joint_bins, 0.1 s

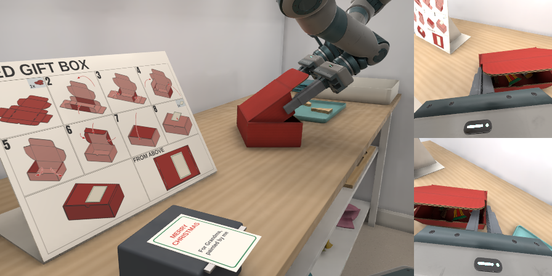R joints 55 44 -105 117 -11 -54 90, 574 -121 117, 71 34 -61, 42 -91 -2, 18. L joints 63 6 -124 111 21 -116 147, 494 68 110, 71 35 -61, 46 -89 2, 2. Torso joints 845. Base. Camera 298 1039 315, 39 -87 -29, -91 -41 0

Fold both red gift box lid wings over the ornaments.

130 132 127 135 132 125 124 36 128 128 128 128 128 128 128 0 128 128 128 128
